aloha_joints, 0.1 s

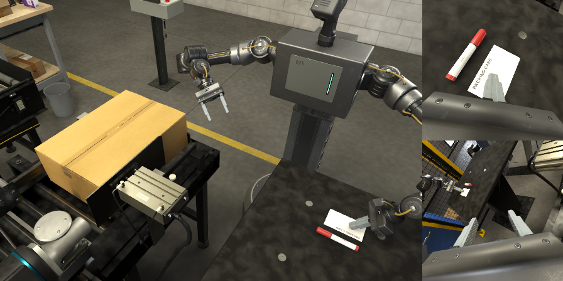R joints 44 65 -15 133 -69 8 -58, 463 -257 1126, 43 72 -55, 61 -68 -41, 67. L joints 71 59 -69 86 -68 20 -136, 566 350 966, 17 -61 -77, -96 -28 0, 0. Torso joints 761. Camera 1334 270 1888, -63 -41 -66, -54 84 0
[1.241, 1.034, -1.205, 1.499, -1.180, 0.343, -2.380, 0.00, 0.764, 1.129, -0.256, 2.324, -1.197, 0.144, -1.007, 0.61, 0.761]

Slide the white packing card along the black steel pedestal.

[1.227, 1.041, -1.201, 1.524, -1.169, 0.334, -2.366, 0.00, 0.776, 1.101, -0.280, 2.328, -1.208, 0.128, -0.936, 0.58, 0.760]
